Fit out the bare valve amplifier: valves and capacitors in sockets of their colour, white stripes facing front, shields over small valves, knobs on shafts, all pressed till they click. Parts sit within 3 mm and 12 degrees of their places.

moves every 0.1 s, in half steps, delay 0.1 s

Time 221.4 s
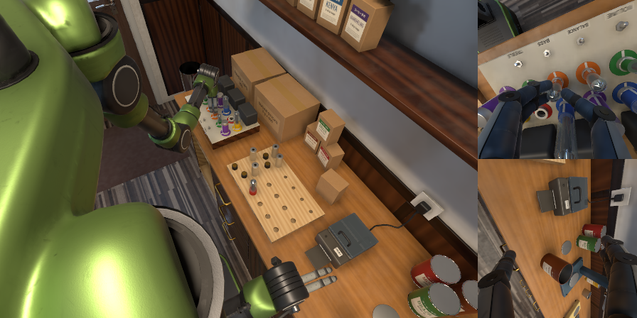C554 R543698285563573524569432527126t500425646i512574647m488574647e442668245 L461721490501599490494510599015t500515645i512483646m488481647e438667396

L504450485500502500500t500518500i500484500m500483499
L511440470500506500500t500517500m500486499
L521442448500510500500m500491499
L531454422500514500500t500505500
L542470398500518500500
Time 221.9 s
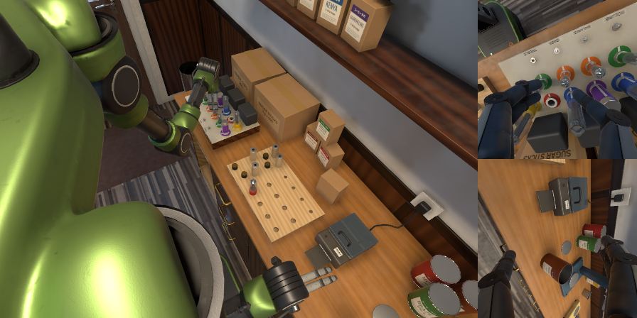C554 R543698285563573524569432527126t500425646i512574647m488574647e442668245 L464711483500600490499510600049t500533645i512468646m488467646e438669390

L549482383500522500500i500499500
L552490376500526500500
L552494376500528500500
L551498374501530498500
L551498374501530498500
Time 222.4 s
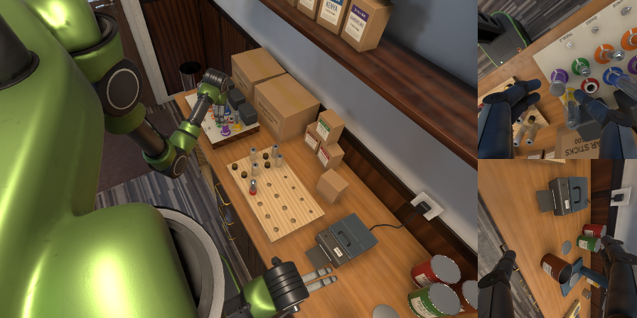C554 R543698285563574524569432526126t500425646i512574647m488574647e442668245 L477708455498600492520508598050t500534645i512467646m488466646e434674371

L551500374501532498500
L552498376498532499500
L552500376498534499500
L552500376498536499500
L552500376500540497500
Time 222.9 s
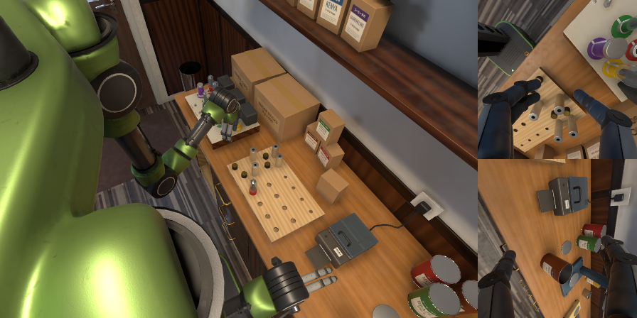C554 R543698285563573524569432526126t500425646i512574647m488574647e442668245 L488708428496600494544508589050t500534645i512467646m488466646e426676357

L552500376500542497500
L552500376500542497500
L552500376498542499500
L554500377498542499500
L551504380498540499500
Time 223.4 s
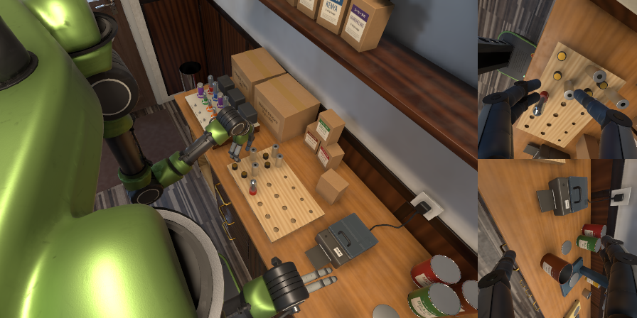C554 R543698285563573524569432526126t500425646i512574647m488574647e442668245 L499708404495600496568507573050t500534645i512467646m488466646e418675352

L546506394500534497500
L538510410498526499500
L529518434498518499500
L520526455498512499500
L510532475
